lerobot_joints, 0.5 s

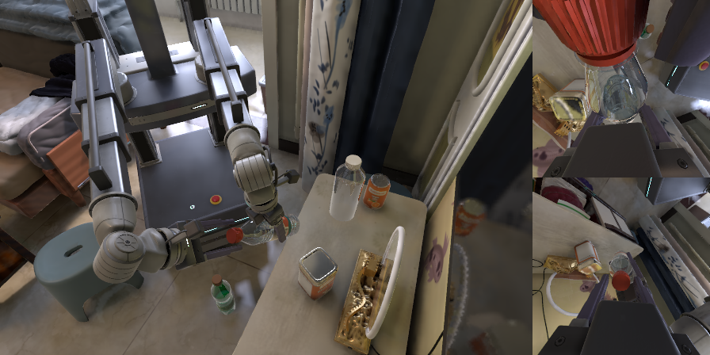R joints -2 138 132 52 -103 113, 660 36 243, -25 75 -61, -90 4 43, 45. L joints -6 103 87 -9 -94 -65, 624 143 153, -6 16 -99, -95 -32 0, 53. Torso joints 334. Camera 1020 2 809, -64 21 -74, 36 93 -4
{"right_j1.pos": -2.3, "right_j2.pos": 138.2, "right_j3.pos": 131.9, "right_j4.pos": 51.6, "right_j5.pos": -102.9, "right_j6.pos": 112.7, "right_grip.pos": 56, "left_j1.pos": -6.4, "left_j2.pos": 103.1, "left_j3.pos": 87.4, "left_j4.pos": -9.0, "left_j5.pos": -94.2, "left_j6.pos": -65.0, "left_grip.pos": 67, "t1.pos": 333.7}

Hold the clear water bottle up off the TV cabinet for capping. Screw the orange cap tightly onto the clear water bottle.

{"right_j1.pos": -2.3, "right_j2.pos": 138.2, "right_j3.pos": 132.1, "right_j4.pos": 51.6, "right_j5.pos": -103.1, "right_j6.pos": 52.0, "right_grip.pos": 56, "left_j1.pos": -6.4, "left_j2.pos": 103.2, "left_j3.pos": 87.4, "left_j4.pos": -9.1, "left_j5.pos": -94.2, "left_j6.pos": -65.0, "left_grip.pos": 59, "t1.pos": 333.8}
